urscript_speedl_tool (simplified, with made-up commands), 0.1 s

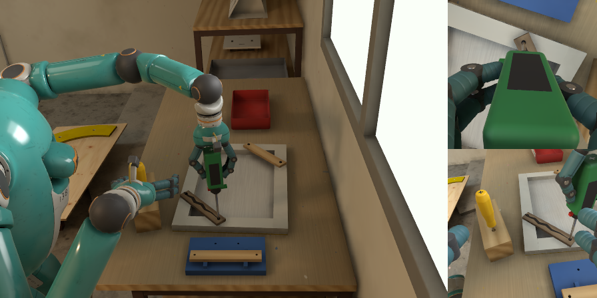R -200 611 866, 13 37 92, 99 1 -14, 100, tips 0 -59 145, 12 58 146, -12 58 147. L -57 681 998, 2 100 0, -98 2 -18, 35, tips 0 29 145, 12 -23 145, -12 -23 145. Base. Camera 870, -3 52 85, 100 5 0

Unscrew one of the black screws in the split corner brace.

right: speedl(in_tool([0.000, 0.000, 0.000, 0.00, 0.00, 0.00]), a=5)
right: rq_move(52)
right: set_thumb([0.000, 0.000, 0.000])
right: set_index([0.000, 0.000, 0.000])
right: set_middle([0.000, 0.000, 0.000])
left: speedl(in_tool([0.002, 0.000, -0.017, 0.00, 0.00, 0.00]), a=5)
left: rq_move(214)
left: set_thumb([0.000, 0.000, 0.000])
left: set_index([0.000, 0.000, 0.000])
left: set_middle([0.000, 0.000, 0.000])
set_base([0.000, 0.000, 0.00])
